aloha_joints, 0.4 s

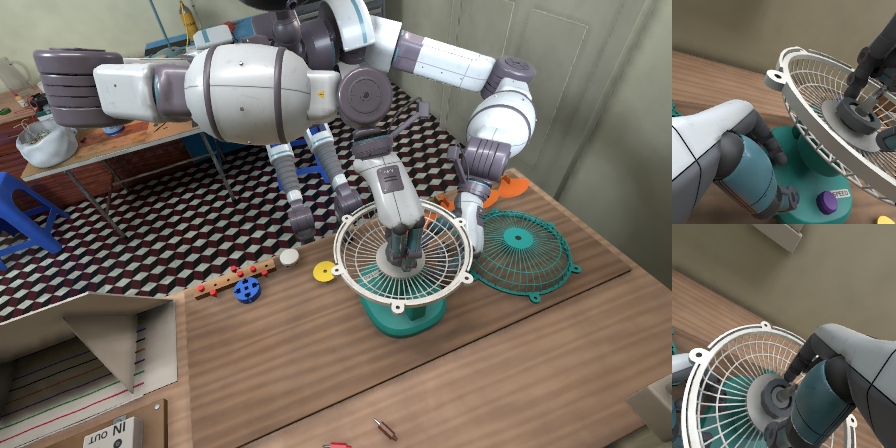R joints 152 27 -108 101 74 -76 84, 810 -4 980, 0 -2 -100, 99 -15 0, 40, tips 22 17 153, 21 100 155, 8 54 92. L joints 99 52 -65 107 77 -42 71, 790 66 859, -10 -80 -60, -99 1 15, 19, tips 21 -31 153, 22 -86 155, 9 -54 93. Torso joints 272. Base. Camera 1143 -180 1454, -67 14 -73, 35 93 -13
[1.728, 0.916, -1.135, 1.869, 1.339, -0.727, 1.242, 0.16, 0.021, -0.031, 0.153, 0.022, -0.086, 0.155, 0.009, -0.054, 0.093, 2.651, 0.472, -1.881, 1.758, 1.291, -1.319, 1.474, 0.34, 0.022, 0.017, 0.153, 0.021, 0.100, 0.155, 0.008, 0.054, 0.092, 0.272, 0.000, 0.000, 0.000]

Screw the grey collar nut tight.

[1.726, 0.908, -1.145, 1.852, 1.341, -0.742, 1.240, 0.24, 0.021, -0.031, 0.153, 0.016, -0.104, 0.155, 0.009, -0.054, 0.093, 2.559, 0.608, -1.788, 1.725, 1.487, -0.978, 0.636, 0.34, 0.022, 0.017, 0.153, 0.021, 0.100, 0.155, 0.009, 0.054, 0.093, 0.272, 0.000, 0.000, 0.000]
